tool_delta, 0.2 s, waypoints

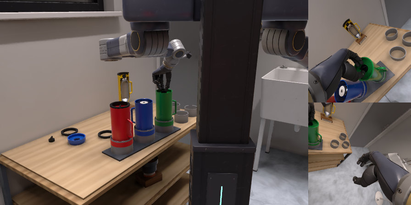R 401 254 1283, 0 100 0, -22 0 98, 43, tips 15 17 124, 24 76 125, 6 76 125, -10 40 66, -22 39 59. L 45 370 1358, 1 100 -1, 61 -2 -80, 20, tips 16 -30 124, 24 -65 126, 7 -64 125, -10 -40 66, -21 -39 60. Base. Camera 615, 0 31 95, 100 1 0

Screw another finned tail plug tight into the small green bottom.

R501500499500500500501t500500500i500500500m500500500r500500500l501500500 L498499508500499500501t500500500i500500500m500500500l499500499 B500500500
